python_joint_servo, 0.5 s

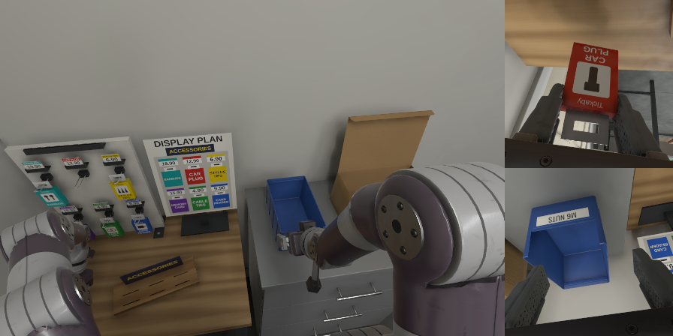R joints 0 -12 36 140 0 -20 0, 370 -187 1049, 61 0 -80, 0 100 0, 94. L joints 30 62 24 61 148 -62 -24, 347 479 849, -56 21 -80, -29 -95 -5, 55. Torso joints 765. Base. Camera 24 -10 1646, 73 -10 -68, -14 -99 0
right.servo_j([-0.002, -0.216, 0.621, 2.437, 0.002, -0.354, -0.001])
right.gripper.move(0.094)
left.servo_j([0.531, 1.088, 0.424, 1.056, 2.582, -1.087, -0.416])
left.gripper.move(0.055)
torso.move(0.765)
base.move(0.000, 0.000, 0.000)

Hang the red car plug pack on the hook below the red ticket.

right.servo_j([-0.002, -0.217, 0.621, 2.438, 0.000, -0.353, 0.001])
left.servo_j([0.432, 0.672, 0.716, 1.401, 1.919, -0.719, -0.217])
left.gripper.move(0.053)
